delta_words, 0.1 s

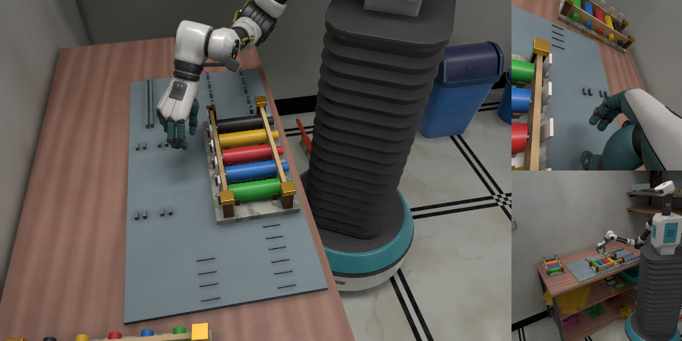R -168 687 748, -1 100 0, -38 -1 -92, 36, tips 15 22 124, 23 73 125, 6 72 125, -10 41 66, -22 39 59. Base. Camera 1621, -1 73 68, 100 1 0

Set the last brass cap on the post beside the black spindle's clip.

R left 27 down 10 away 48 ccw 16 open 1t500500500i501500500m500500500r500500500l500500500 B500500500
